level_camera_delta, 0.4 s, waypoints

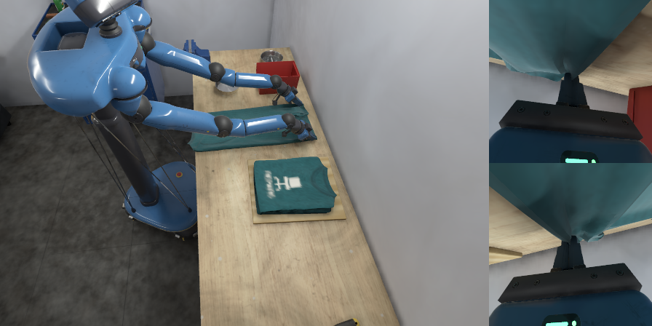R 388 1087 956, 71 69 16, -14 -9 99, 4. L 351 1090 1219, 73 69 4, -13 8 99, 2. Base. Camera 1991, 2 81 58, 100 -3 0

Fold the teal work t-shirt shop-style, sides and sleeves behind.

R476471494500501493496 L476468497501498494501 B500500500
